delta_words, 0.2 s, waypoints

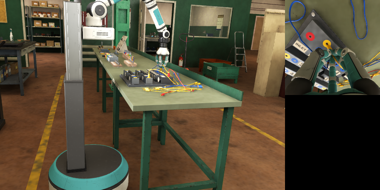R 172 286 1959, 0 100 0, 15 0 -99, 6, tips 0 -12 147, 10 -3 145, 7 10 148, -6 8 148, -12 -4 147. Base. Camera 1259, 1 26 96, 100 -4 0

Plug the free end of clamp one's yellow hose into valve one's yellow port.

R left 1 down 3 away 1 close 6t500503499i498500499m498497498r501498499l503501498 B500500500
